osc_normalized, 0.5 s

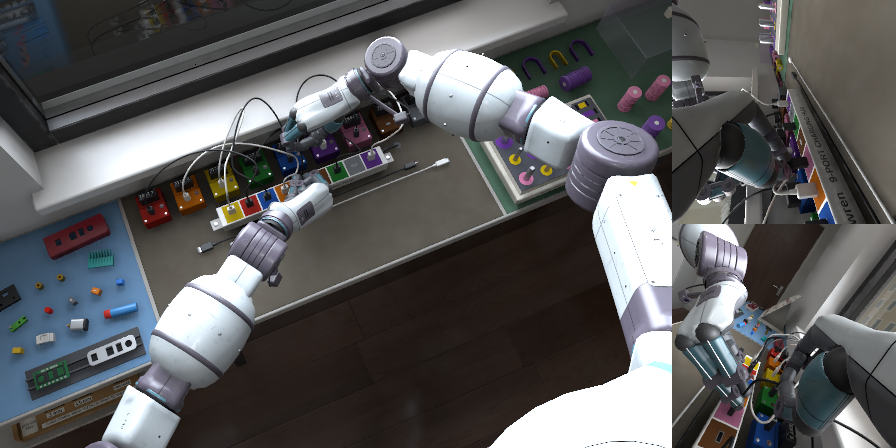R 764 -19 121, 0 47 -89, 1 89 47, 0, tips 25 49 134, 28 65 136, 9 56 78. L 713 -4 70, 80 -11 -59, 5 99 -12, 0, tips 17 -52 153, 24 -72 156, 9 -55 79. Base. Camera 148 151 1299, 34 -14 -93, -39 -92 0

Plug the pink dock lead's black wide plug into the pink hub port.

[0.014, 0.001, 0.001, 0.000, 0.000, 0.000, 1.00, -0.002, -0.044, 0.043, -0.009, 0.044, 0.042, 0.000, 0.000, 0.010, -0.015, -0.015, 0.050, 0.000, 0.000, 0.000, 1.00, -0.005, 0.022, 0.003, -0.004, -0.020, 0.005, 0.000, 0.000, 0.000, 0.000, 0.000, 0.000]
